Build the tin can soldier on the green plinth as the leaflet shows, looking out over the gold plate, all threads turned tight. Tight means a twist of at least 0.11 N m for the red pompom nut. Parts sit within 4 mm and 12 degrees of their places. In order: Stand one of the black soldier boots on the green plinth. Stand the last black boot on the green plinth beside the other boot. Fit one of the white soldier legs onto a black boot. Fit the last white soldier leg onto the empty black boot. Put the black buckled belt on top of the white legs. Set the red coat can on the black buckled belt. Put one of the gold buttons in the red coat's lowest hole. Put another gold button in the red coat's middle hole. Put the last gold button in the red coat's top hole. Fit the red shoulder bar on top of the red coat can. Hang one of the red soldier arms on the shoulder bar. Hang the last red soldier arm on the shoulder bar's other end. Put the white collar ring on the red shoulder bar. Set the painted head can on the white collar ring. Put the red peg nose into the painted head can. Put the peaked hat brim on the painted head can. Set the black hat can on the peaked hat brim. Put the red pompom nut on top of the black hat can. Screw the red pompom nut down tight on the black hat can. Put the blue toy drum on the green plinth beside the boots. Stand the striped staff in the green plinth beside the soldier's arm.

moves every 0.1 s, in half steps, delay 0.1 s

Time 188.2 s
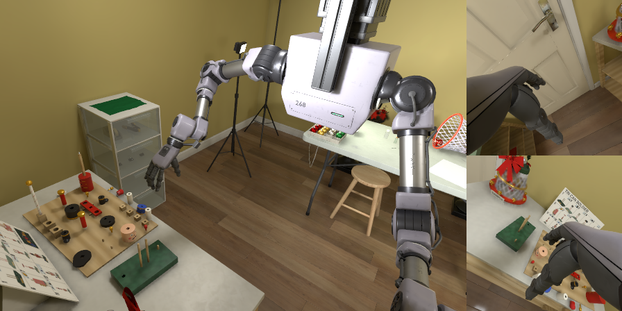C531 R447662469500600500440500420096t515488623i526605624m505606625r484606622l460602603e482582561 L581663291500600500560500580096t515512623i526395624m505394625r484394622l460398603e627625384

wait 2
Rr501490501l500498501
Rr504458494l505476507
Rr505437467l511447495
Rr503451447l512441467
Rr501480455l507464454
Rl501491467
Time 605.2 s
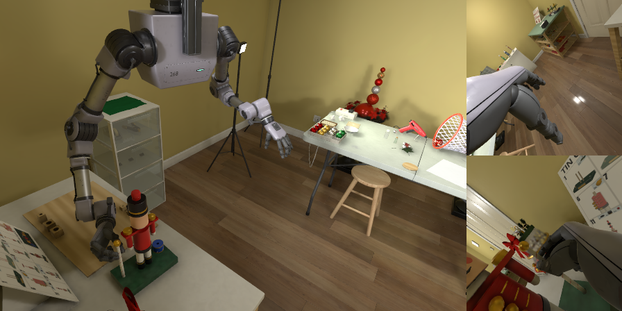C531 R421684400585507448448498414006t515537624i521559625m505558625r489540565l473538559e366622485 L562663541515599501436509576096t515512623i526395624m505394625r484394622l460398603e489616623

Rr500500497l500500497
Rr500500497l500500498
Ri500494498r500500497l500500498
Rr500500497l500500498
hold
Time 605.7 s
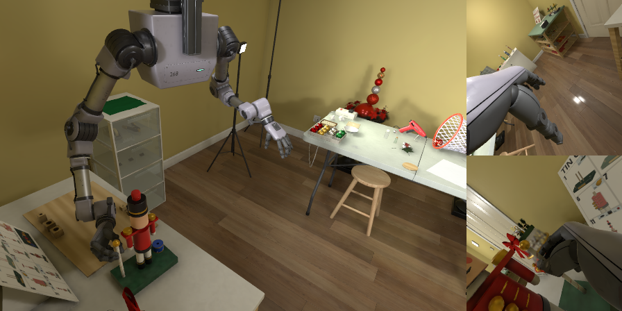C531 R421684400585507448448498414005t515538624i521558626m505557625r489540560l473538555e366622485 L562663541515599501436509576096t515512623i526395624m505394625r484394622l460398603e489616623

Rt501509497i500495498r500501497l500501498
R498500502498500500500t501508497i500496498m500496498l500501498
R498500504496500500500t501507498l500501498
R498502508496500498500t501506498m500497499r500501499
R498502508494500498500i500497499r500502499l500501499
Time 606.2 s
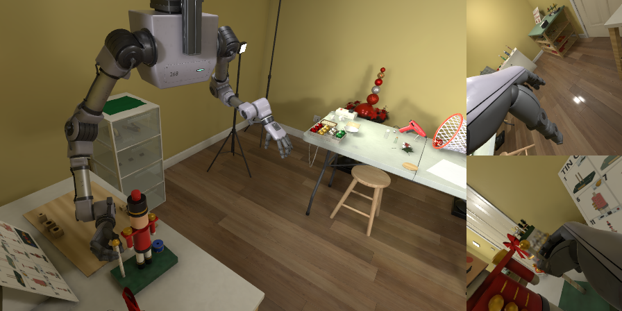C531 R421684400585506448448497414005t515538624i521558625m505557625r488541557l473539552e367622485 L562663541515599501436509576096t515512623i526395624m505394625r484394622l460398603e489616623

R498500508494500498500r500501500l500501500
R500500506494500498500t500506499
R498502504t500505499r500500501l500500501
R500500502498500500500r500500501
hold
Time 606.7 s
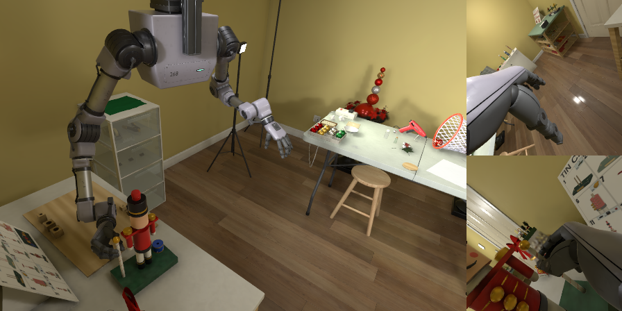C531 R420684402585502448448493415005t515537624i521558625m505557625r488542557l472540552e369623485 L562663541515599501436509576096t515512623i526395624m505394625r484394622l460398603e489616623

hold
Rr500499501
Rl500500501
hold
hold
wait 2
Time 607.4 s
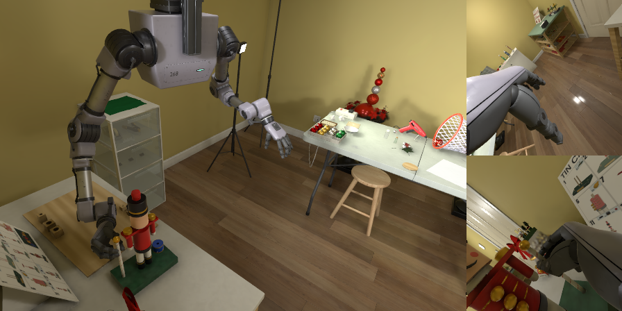C531 R420684402585502448448493415005t515537624i521558625m505557625r488541558l472540553e369623485 L562663541515599501436509576096t515512623i526395624m505394625r484394622l460398603e489616623

hold
Ri500498500m500498499
Rt501504499r500500501l500499500
Rl500499501
Rt500502499i500498499m500498499
Rt500501500i500499500m500499500
Rt499500500i500501500m500501500r500500499l500501499
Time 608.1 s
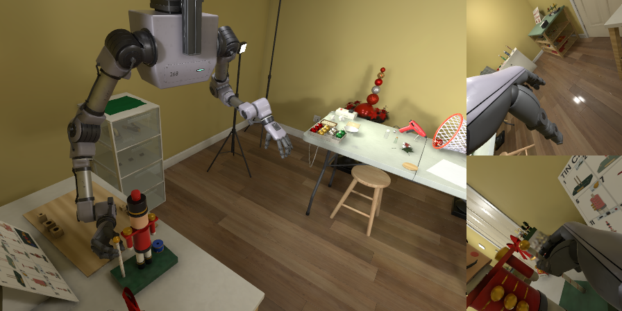C531 R420684402585502448448493415006t515537624i521558625m505557625r488541559l473539554e369623485 L562663541515599501436509576096t515512623i526395624m505394625r484394622l460398603e489616623

Rt500499500
Ri500502500m500501500
Rt500499500m500502500
Rt500497500i500503500m500503500
Ri500501500r500499503l500499502
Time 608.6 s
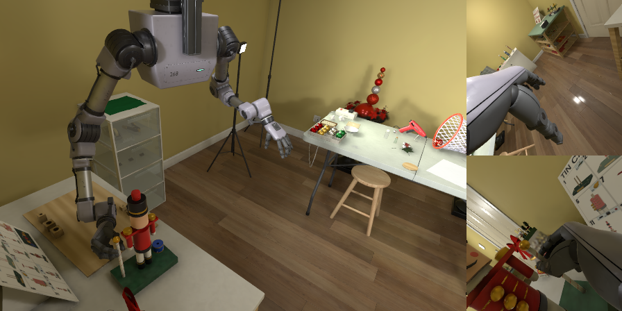C531 R420684402585502448448493415010t515535625i522561626m505560625r488541558l472540553e369623485 L562663541515599501436509576096t515512623i526395624m505394625r484394622l460398603e489616623

Rr500499505l500499504
Rr500499505l500499504
Rr500500504l500499504
Rr500500503
hold
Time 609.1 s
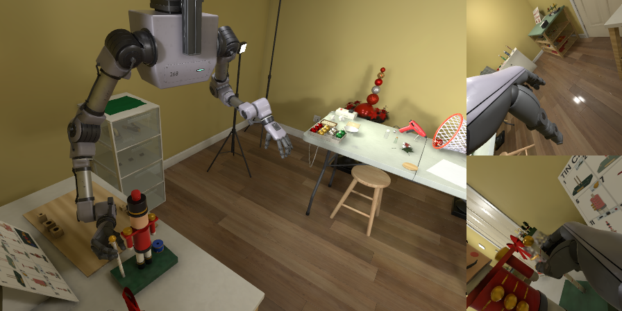C531 R420684402585502448448493415014t515533625i522561626m505562625r489540564l473538558e369623485 L562663541515599501436509576096t515512623i526395624m505394625r484394622l460398603e489616623

hold
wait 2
R494500500500500496500t500497500i500502500m500502500
R488502500500500492500
R488502502500500492500
R492500504500500492500
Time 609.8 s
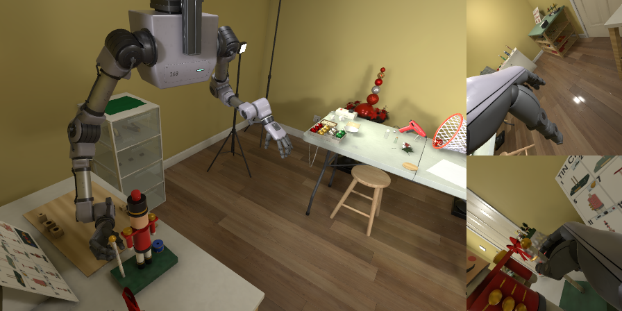C531 R419684402585498448448496415018t515530625i522563626m505563625r489540566l473538559e369623485 L562663541515599501436509576096t515512623i526395624m505394625r484394622l460398603e489616623

R494502504
hold
R498500500
Rt500503500i500497500m500498500
Rt500506500i499494500m500495500
Rt500506500m500495500
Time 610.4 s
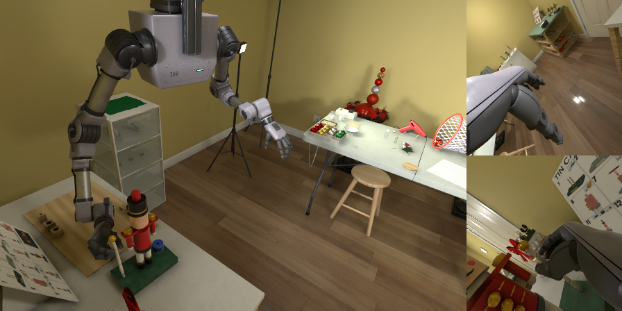C531 R418684403585497448448497415017t515530625i522563626m505563625r489540566l473538559e369623485 L562663541515599501436509576096t515512623i526395624m505394625r484394622l460398603e489616623

Rt500506500i499494500m500495500
Rt500505500i499494500m500495500
Rt500500499i500499500m500495500
Rt501505498i500496498m500499499
Rt501510497i500495498m500498498r500500499l500500499
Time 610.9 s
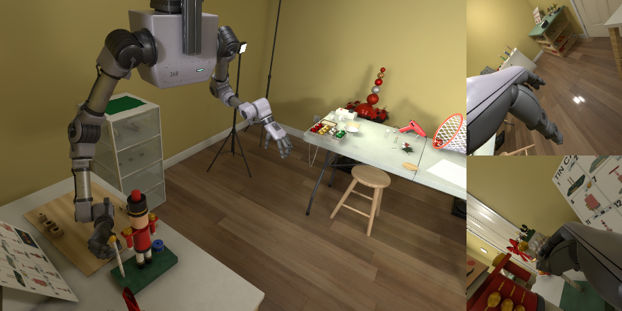C531 R418684403585497448448497415007t514535625i521557627m505556626r489540566l473538559e369623485 L562663541515599501436509576096t515512623i526395624m505394625r484394622l460398603e489616623

Rt502515496i499493498m500496498r500500497l500500497
Ri499493498m500495498
Ri499492497m500495497r500500497l500500498
Ri499491497m500494497r500500497l500500498
Rl500500498
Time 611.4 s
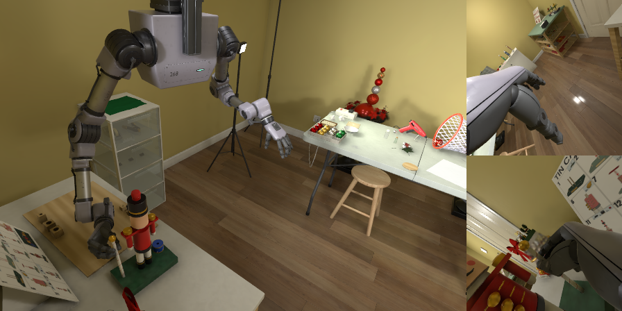C531 R418684403585497448448497415004t515537625i521556626m505556625r489540562l473538556e369623485 L562663541515599501436509576096t515512623i526395624m505394625r484394622l460398603e489616623

Ri499492497r500500497l500500498
hold
Rr500501497l500501498
R502498500
hold
